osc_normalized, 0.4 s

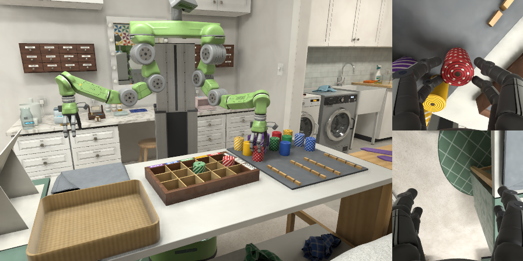R 178 -558 176, 0 0 -100, 100 1 0, 126, tips 18 -74 147, 18 74 147, -18 74 147, -18 -74 147. L 385 369 78, 0 0 -100, 71 -70 0, 51, tips 19 34 146, 18 -34 146, -18 -33 147, -18 34 147. Base. Camera 1569 -197 535, -94 19 -27, 20 98 -1

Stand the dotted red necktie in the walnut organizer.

[0.000, 0.000, 0.000, 0.000, 0.000, 0.000, -1.00, 0.000, 0.000, 0.000, 0.000, 0.000, 0.000, 0.000, 0.000, 0.000, 0.000, 0.000, 0.000, 0.000, 0.000, 0.000, 0.000, 0.000, 0.000, 0.32, 0.000, -0.026, 0.000, 0.000, 0.028, 0.000, 0.000, 0.032, 0.000, 0.000, -0.031, 0.000, 0.000, 0.000, 0.000]
